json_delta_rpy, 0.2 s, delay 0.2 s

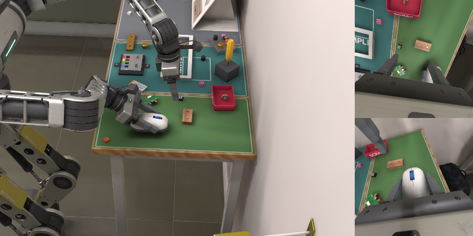R 492 46 821, 81 3 -58, 5 -100 1, 58. L 546 138 889, 17 4 -99, 5 -100 -3, 80. Base. Camera 630 -1054 1914, -5 72 -70, 100 9 3

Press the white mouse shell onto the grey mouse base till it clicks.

{"right": {"position": {"x": 0.4, "y": -0.1, "z": -7.8}, "rotation": {"roll": 0.2, "pitch": 1.2, "yaw": -0.1}, "grip": 0.43}}
